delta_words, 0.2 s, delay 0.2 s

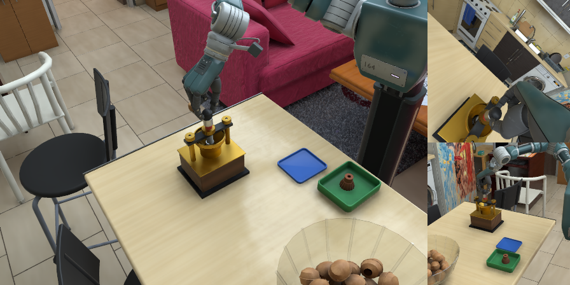R -57 580 752, 0 100 1, -75 1 -66, 10, tips 16 30 124, 15 64 125, 6 45 63, -10 43 56, -22 42 51. Camera 796, -5 67 74, 100 7 0

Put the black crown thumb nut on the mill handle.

R down 2 cw 49 close 10t501516495i503484495m500500500r500500500l501499501
